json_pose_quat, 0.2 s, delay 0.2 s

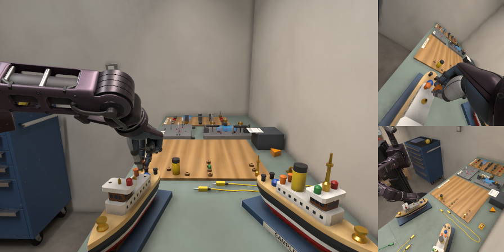R 207 -582 144, 4 5 -100, 94 34 5, 3, tips 12 30 105, 21 47 106, 6 45 105, -9 35 50, -18 34 45. Base. Camera -102 -953 357, 77 59 -26, 60 -80 -1
{"arm": {"position": [0.207, -0.582, 0.144], "rotation": [0.001, 0.574, 0.818, 0.032], "gripper": 0.003, "thumb": [0.012, 0.030, 0.105], "index": [0.021, 0.047, 0.106], "middle": [0.006, 0.045, 0.105], "ring": [-0.009, 0.035, 0.050], "little": [-0.018, 0.034, 0.045]}, "base": [0.000, 0.000, 0.000]}

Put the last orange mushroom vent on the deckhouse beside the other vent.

{"arm": {"position": [0.210, -0.583, 0.135], "rotation": [0.010, 0.574, 0.819, 0.023], "gripper": 0.000, "thumb": [0.014, 0.036, 0.104], "index": [0.019, 0.041, 0.104], "middle": [0.006, 0.044, 0.105], "little": [-0.017, 0.034, 0.045]}}
